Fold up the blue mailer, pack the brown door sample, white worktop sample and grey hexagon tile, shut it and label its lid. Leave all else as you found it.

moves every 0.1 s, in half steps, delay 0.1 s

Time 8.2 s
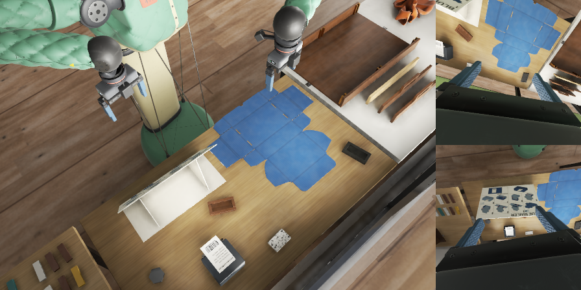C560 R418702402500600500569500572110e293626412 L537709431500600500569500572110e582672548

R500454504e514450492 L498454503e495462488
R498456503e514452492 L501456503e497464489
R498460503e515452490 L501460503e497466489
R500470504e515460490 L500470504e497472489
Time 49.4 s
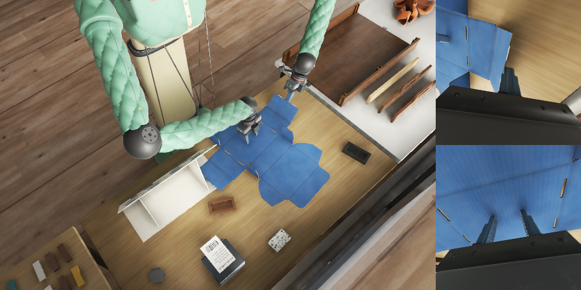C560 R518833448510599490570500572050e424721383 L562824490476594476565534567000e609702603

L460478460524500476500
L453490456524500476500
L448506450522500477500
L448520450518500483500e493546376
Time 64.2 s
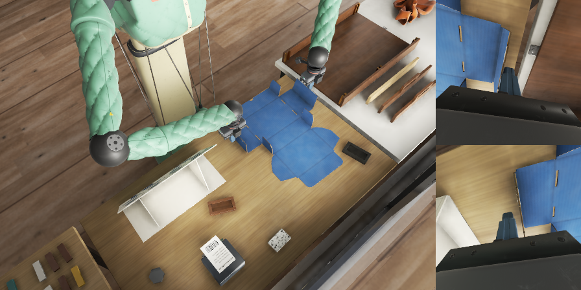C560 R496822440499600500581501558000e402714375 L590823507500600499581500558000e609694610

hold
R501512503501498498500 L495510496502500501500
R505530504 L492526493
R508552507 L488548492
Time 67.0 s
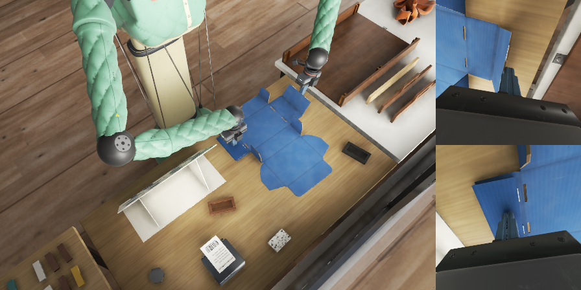C560 R498833441500600500580500560000e405720378 L578821499486598490579518558000e609697607

L447492467511500485500
L447506462514500483500
L443520461514500483500
L450538466508500488500
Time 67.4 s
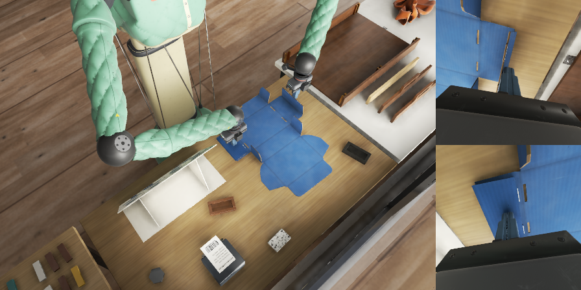C560 R498833441500600500580500560000e405720378 L569821493495600496581506559000e611701596

L458548472
L472544483
L483536493e496524465
L492522498
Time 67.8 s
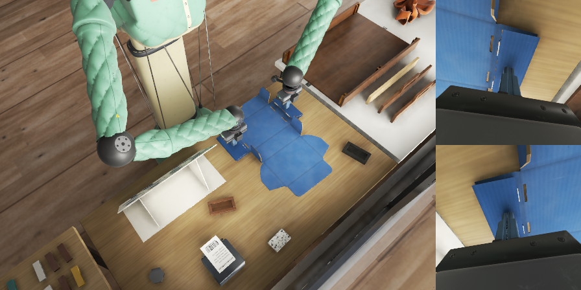C560 R498833441500600500580500560000e405720378 L561830487500600500581500559000e610710583

L496512499
hold
R498502499 L497496501
R501484498 L505478506
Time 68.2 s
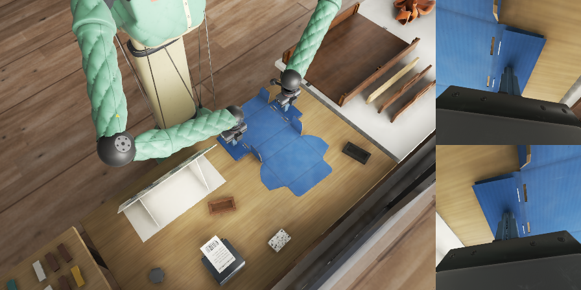C560 R498833441500600500580500560000e405720378 L560833486500600500581500559000e610712581

R504462495 L513460512
R504452499e507472492 L530454524
R503456503 L544458535
R502464507 L555464545
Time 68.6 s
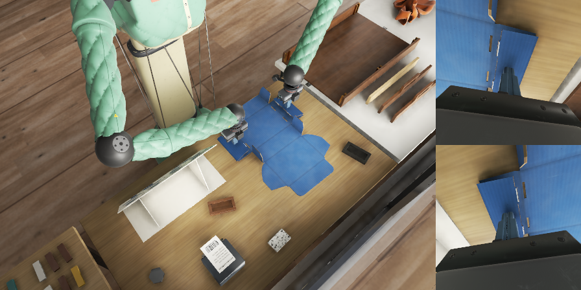C560 R499827440500600500580500560000e405717376 L564827488500600500581500559000e611707587

R501472504 L558472548
R496476499 L561476546e498466546
R486484491 L556484543
R464492474 L560490544
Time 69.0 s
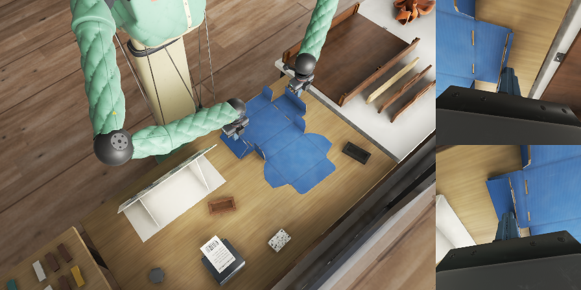C560 R499821441500600500580500560000e405714375 L576821498500600500581500559000e610699600

R450498466e455484488 L559496546
R462498475e471488493 L537496530
R484498491 L513496512
hold
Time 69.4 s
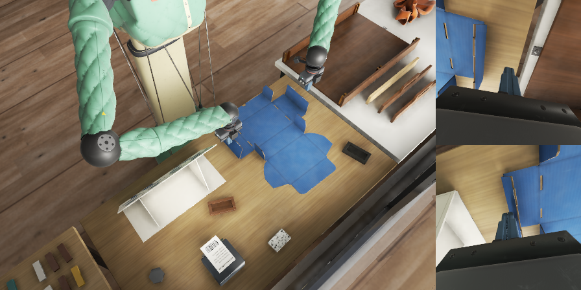C560 R492820436500600500580499560000e396711373 L588820506500600500581500559000e609694609

hold
hold
hold
hold
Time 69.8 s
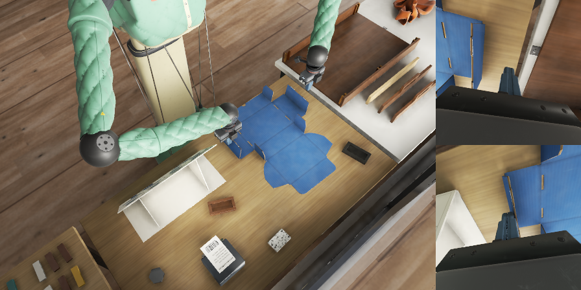C560 R492821436500600500580500560000e396711373 L588820506500600500581500559000e609694609

hold
hold
hold
R471498480500502500500 L473498479
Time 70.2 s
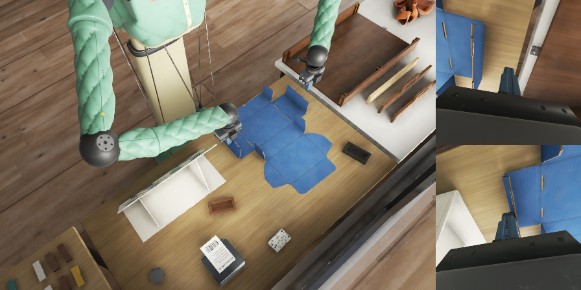C560 R492820436500600500580500560000e396711373 L588820506500600500581500559000e609694609

R449502463 L453502464
R458514468 L458514468
R484526491e505510504 L481526488
R506536508 L489536495
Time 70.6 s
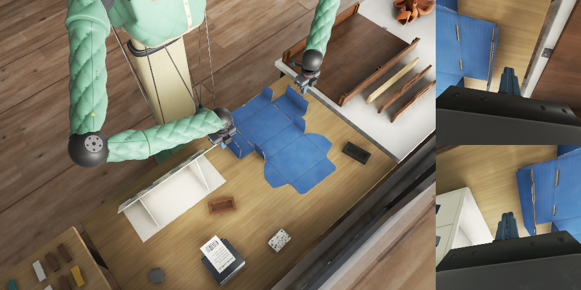C560 R485822430500600500581500559000e388710372 L582821501500600500581500559000e610698604

R517540514 L485540493
R516542516 L482544490e504528455
R515542513498500499500 L481542488
R509528511 L481524488
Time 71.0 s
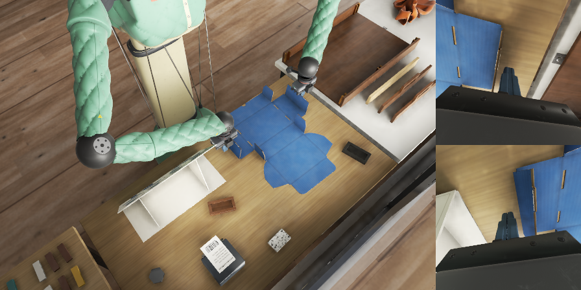C560 R488830432500600500581500559000e393715374 L579831499500600500581500559000e610703598

R510510509 L482508492
R508498509 L487498494
R506496508 L489496495
R506492506 L494492498
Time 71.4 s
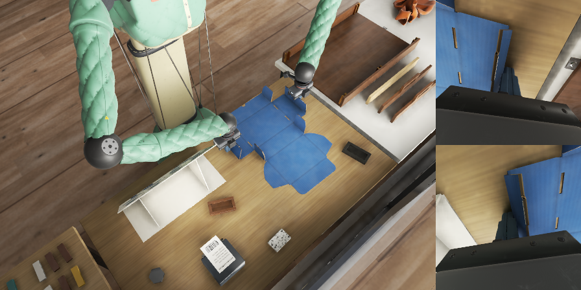C560 R490834434500600500581500559000e396719376 L576834497500600500581500559000e610705594

R508482507e519492500 L498482499
R517466514e524482497 L498466499
R527452521 L496452499
R540442533 L489442496
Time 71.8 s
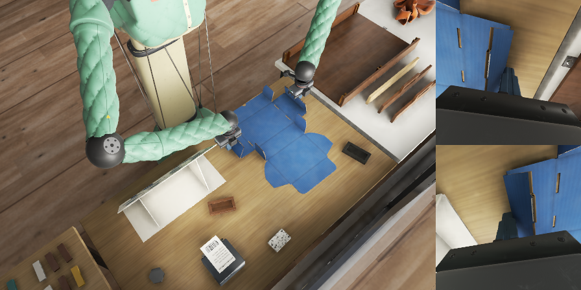C560 R492831435499600499581501559000e398717375 L577831497501600501581499559000e610704595

R550442541 L480442490
R557450545 L469450480
R552464541e557498512 L465462477
R520490517e522500505 L487484494
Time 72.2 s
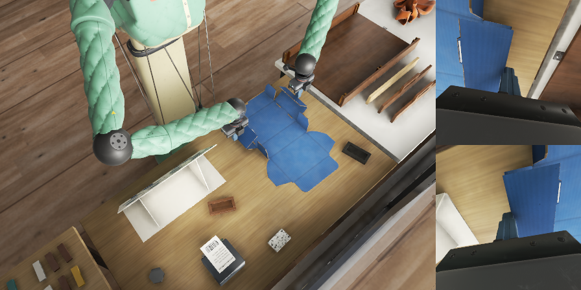C560 R500819441499600499581502559000e407713376 L575820496501600500581499559000e611700598

R477504487e476500495 L522500517
R447500467e447494488 L542498534
R441490467e444484485 L544486539500502500500
R451490495 L524460524496514501500
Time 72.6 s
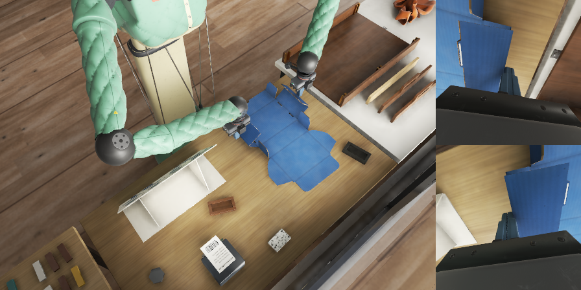C560 R499819440499600500581501559000e404712375 L578819498500600500581500559000e610698601

R464496528 L503442505493530502500
R471498545 L490436493491538501500e500474513
R473500546501500503500 L485442489492538500510e501480504
R471500545 L474452482492538500507e504486495
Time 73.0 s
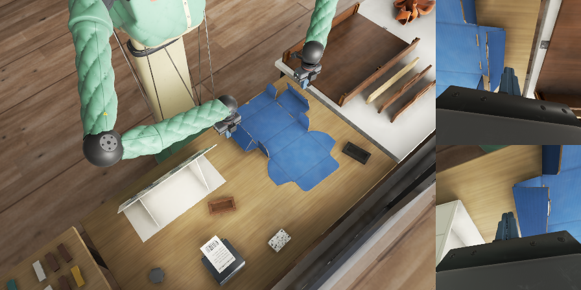C560 R491818444500600500581500559000e399713374 L580809500499600496590503544000e609692609

R469500545 L463466476493538502511
R469500545 L453478469491538501500
R469500547e506516506 L447486462491538501508
R471500547502500501500e509512505 L441494461491538501500
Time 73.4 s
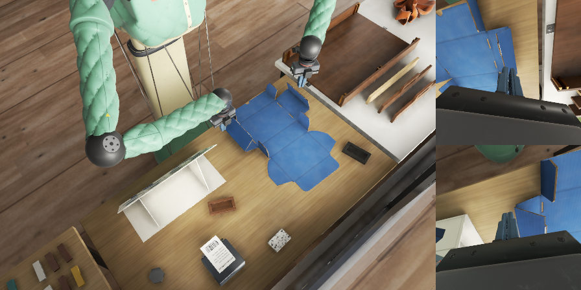C560 R485818453499600500581501559000e398716375 L574802495496599491598505517007e610690608

R473498546e510516507 L443496461491538501507
R474500549e512520510 L441498461491538501500
R478502550e515522511 L443500461491538501509
R486504552e521526513 L441506461491538501500
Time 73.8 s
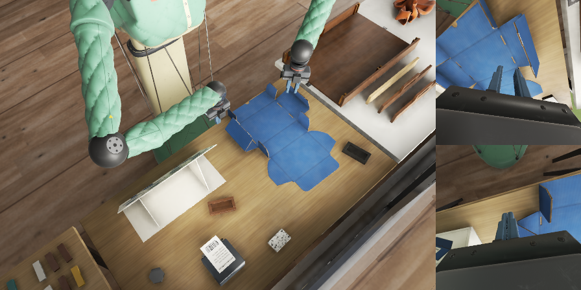C560 R480819463499600501581500559000e400720377 L562801487492599486599506488024e612693599

R490508553502500501500e527528515 L443516461491538501513
R498508552 L447532462491538501500
R503510549 L448546465491538501515
R512514548 L449556467491538501500
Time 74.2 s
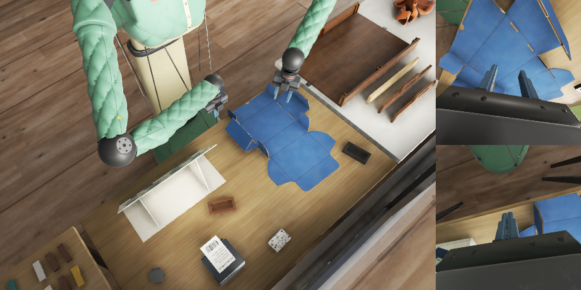C560 R478820474499600502581500559000e405726380 L551805478486598483592506461046e613698588

R518518543 L448562467491538501515e496538425
R527520536502500501500 L450564466491538501500e493536420
R532524527 L451566468491538501515
R538526518 L451566468492538500500
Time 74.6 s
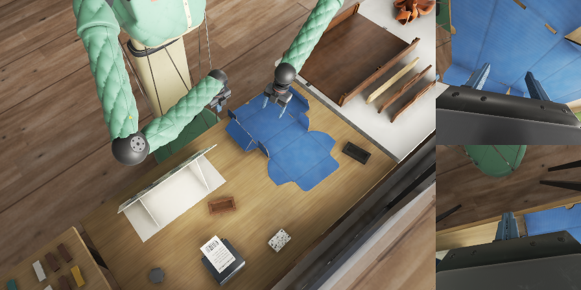C560 R482824483498600502581500559000e413732385 L540819471480596482577504436076e612706574

R535524515e538512518 L453560471492534500500
R522512509e526504510 L469536480494522500500
hold
R497498501
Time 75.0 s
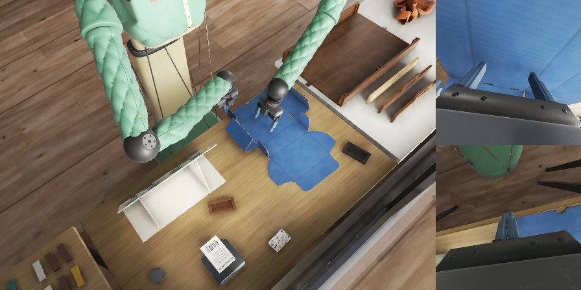C560 R490829486498600503581500559000e420736389 L532831465475595482560500420091e610713561

hold
hold
hold
hold
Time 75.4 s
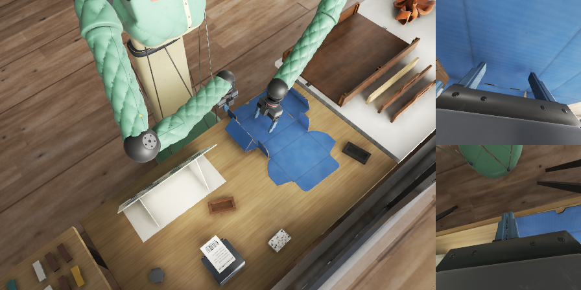C560 R490829486498600503581500559000e419736389 L532831465475595481559500420091e610713562

L500498500
hold
hold
hold
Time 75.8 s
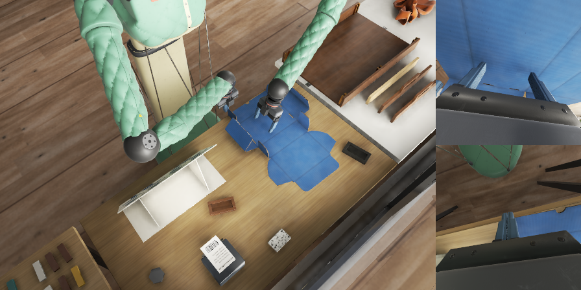C560 R490829486498600503581500559000e419736389 L532831465475595482559500420091e610713562

R497498497 L494504500500502500500
R496500492 L490512499
R498500493 L490512497
R500498494 L494510498
R502498494 L497512501
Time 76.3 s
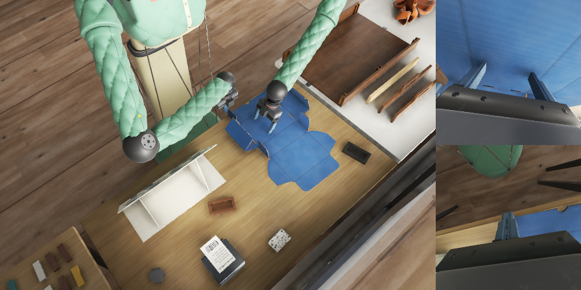C560 R489830485498600503581500559000e419735388 L531833464475595482559500419091e609715560

R502498494 L497518501
R504490495
R505480491
R509466484
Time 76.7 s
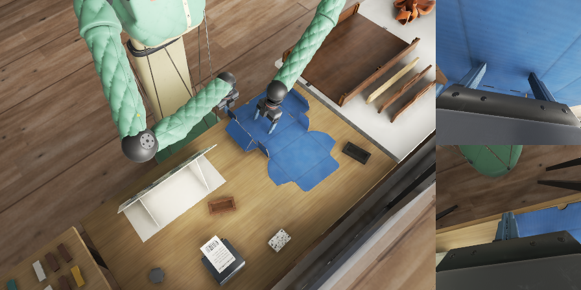C560 R490829484498600503581500559000e419735388 L531833464475595482559500419092e609715560

R513452477e505464483
R523446465500500500500e507454479
R531448453e503452478
R540460439e500456481 L495520503
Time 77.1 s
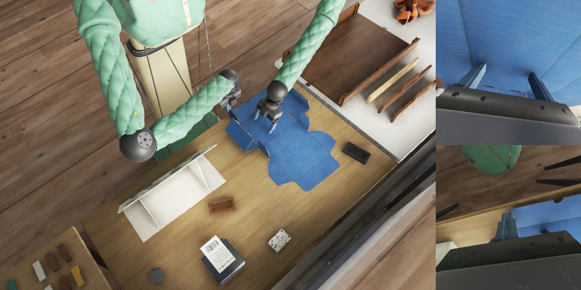C560 R493820480498600504581500559000e419728385 L532833464475595482559500419091e609715560

R544472432e499460483
R549490425e502470488
R550510428e504486495
R544526434e504496499
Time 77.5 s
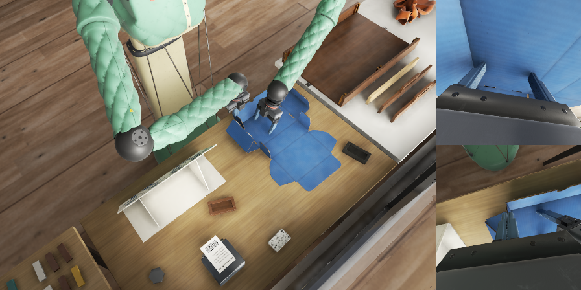C560 R502814467497600504581500559000e419720381 L532833464475595482559500419091e609715560

R530532451
R515524471
R507516483
R508484488
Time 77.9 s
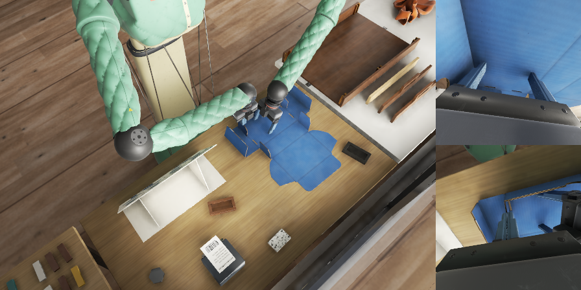C560 R509817458497600505581500559000e419719381 L532833464475595482559500419091e609715560

R516452482
R533450460495500496500e513464492
R551474432e516468495
R560494416e517480499
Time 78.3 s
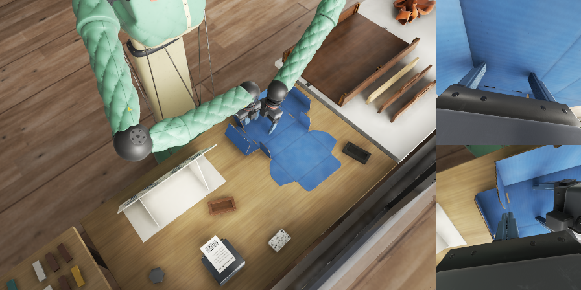C560 R513811453498600503581500559000e420715379 L532833464475595482559500419091e609715561

R560500416e518488502
R563498413e522492505
R563498413499500497500e525496508
R560500414e529496509
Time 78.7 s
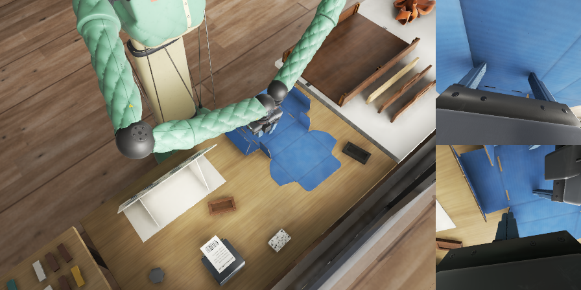C560 R527810435498600502581500559000e423711379 L532833464475595482559500419091e609715561

R558508415496500499500e532502512
R541538435e530520518
R518570462499500497500e520544523
R494584492499500497500e512550523
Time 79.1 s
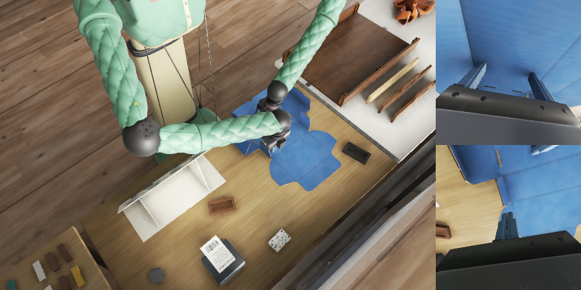C560 R539814418499600501581501559000e428711381 L532833464475595482559500419091e609715561

R481576515
R479544521497500497500
R483502516495500496500
R481472519493500496500
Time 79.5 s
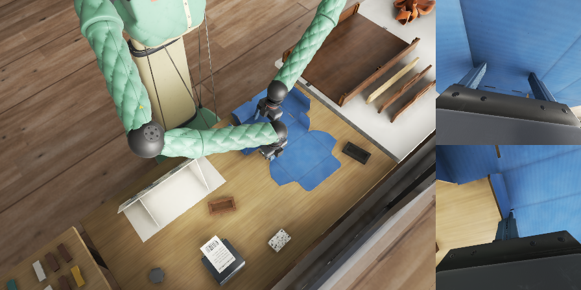C560 R537829418500600500581500559000e428719384 L532833464475595482559500419091e609715561

R480458525492500493500
R473452531490500493500
R467452538488500492500e489478488
R464460547486500491500e492482491
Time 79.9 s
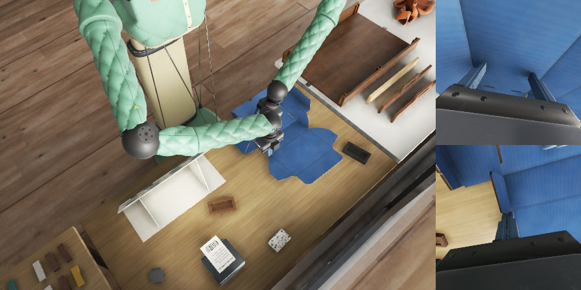C560 R534821421506600492581500559000e425715381 L532833464475595482559500419091e609715561

R461470553486500491500e492490493
R459480558487498489500e494502498
R458490560487498490500e497512503
R457504558486500491500e501524509
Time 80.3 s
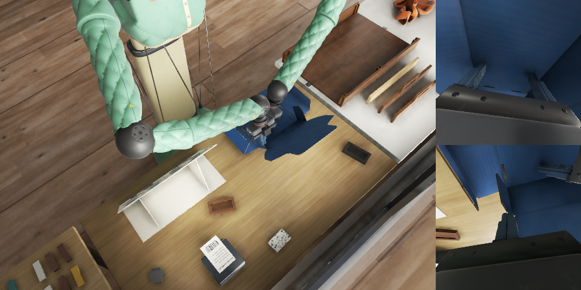C560 R527813432516597479581500559000e422712379 L532833464475595482559500419091e609715560

R460514555488500492500e503530511
R466520548e505528512
R470524541e503528511
R477524526500502500500e503524509
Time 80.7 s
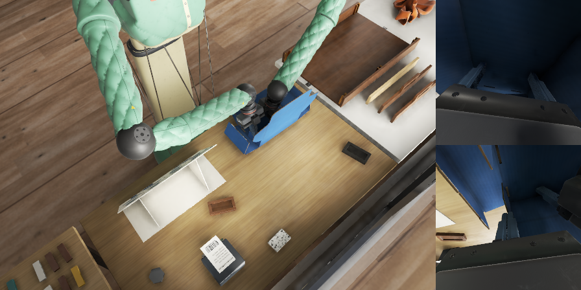C560 R520816443520594472581500559000e422717381 L532833464475595482559500419091e609715560

R481526519
hold
R489522507
hold
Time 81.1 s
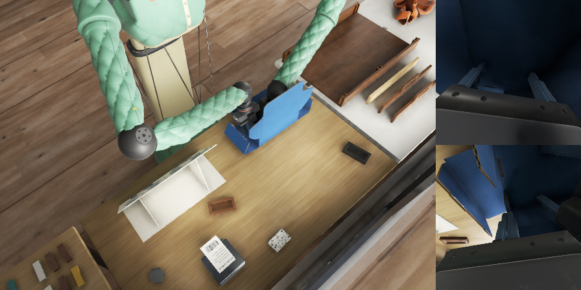C560 R518817445521593471581500559000e422718381 L532833464475595482559500419091e609715560

hold
L513484510502500492500
L530450524505498485500e514462517
L536424539506498481500
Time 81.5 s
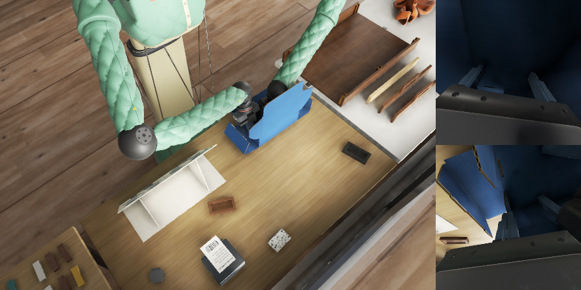C560 R518817446521593471581500559000e422719381 L534831466478596483559499419091e610712562

L535422555507498479500
L529444574507498479500
L523466587506498481500
L523476595506500481500
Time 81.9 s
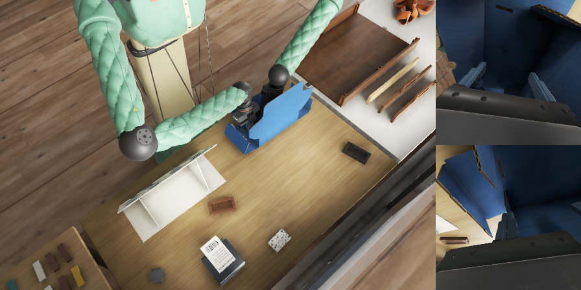C560 R518817446521593471581500559000e422719381 L541818476491599487559495420091e613704571

L525478594506500481500e501474563
L539488583505500485500e499472565
L551498566505498491500
L545500529504498495500
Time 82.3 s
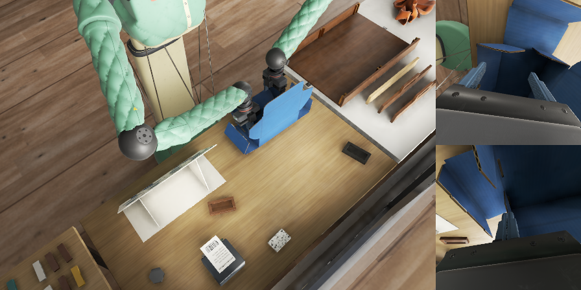C560 R518817446521593471581500559000e422718381 L547814495504599490559490420091e613699587

L528498490501500498497
L521494467502502501500
L522492463504500501500
L523498459505500504495
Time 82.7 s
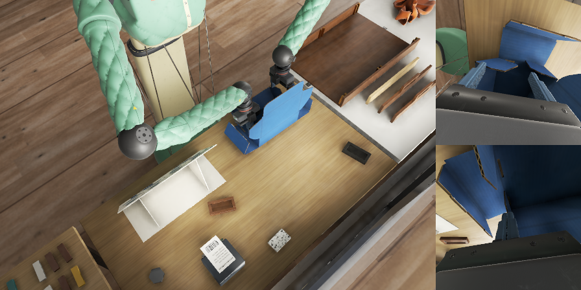C560 R518817446521593471581500559000e422718381 L555814497505600493559491420091e613696591

L523506461507500504495
L523514461508500507500e505502449
R493516502 L519516466506500506500e504502453
R495502503 L511512478503500503500
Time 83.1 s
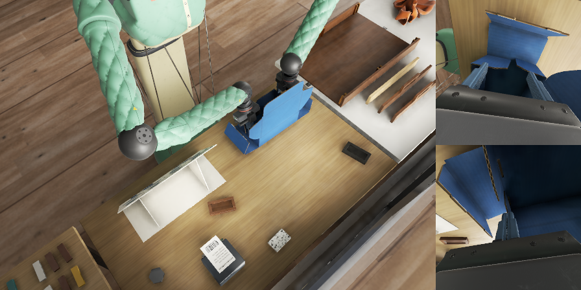C560 R518817446521593471581500559000e422718381 L561816488500600499559499419084e614696581

R492482504506498502507 L502504492
R484450510516496497500e468476482
R474424515528496492525e435462467
R461432517535496490500e415472469
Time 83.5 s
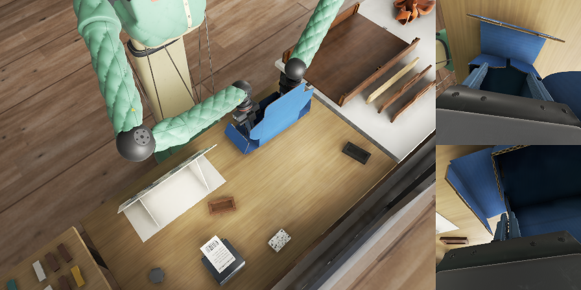C560 R517813446522595476580497560004e418716379 L562816486500600500559500419084e614696581

R453450517537494489528e403482474
R452470514535494488500
R454480513531494489533
R452486512530496491500
